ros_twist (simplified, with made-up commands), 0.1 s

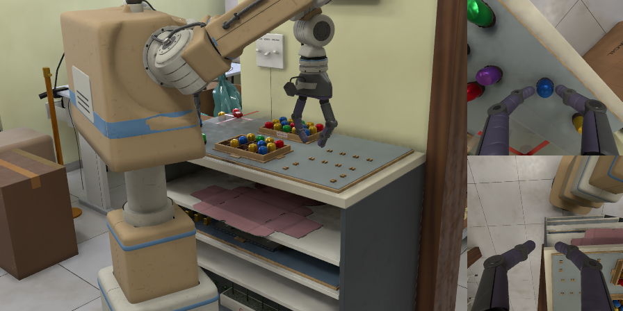R 316 -259 183, 0 0 -100, -26 96 0, 30, tips 0 -24 146, 0 23 146. L 360 533 44, 0 0 -100, 42 91 0, 32, tips 0 25 146, 0 -24 147. Base. Camera -338 -1240 550, 40 86 -32, 90 -44 -4

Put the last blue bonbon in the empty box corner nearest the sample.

right_twist: {linear: {x: 0.000, y: 0.000, z: 0.000}, angular: {x: 0.00, y: 0.00, z: 0.00}}
right_gripper: {position: 0.030}
right_thumb: {thumb_x: 0.000, thumb_y: 0.000, thumb_z: 0.000}
right_index: {index_x: 0.000, index_y: 0.000, index_z: 0.000}
left_twist: {linear: {x: 0.000, y: 0.000, z: 0.000}, angular: {x: 0.00, y: 0.00, z: 0.00}}
left_gripper: {position: 0.010}
left_thumb: {thumb_x: 0.000, thumb_y: -0.029, thumb_z: 0.000}
left_index: {index_x: 0.000, index_y: 0.020, index_z: 0.000}
cmd_vel: {linear: {x: 0.000, y: 0.000}, angular: {z: 0.00}}
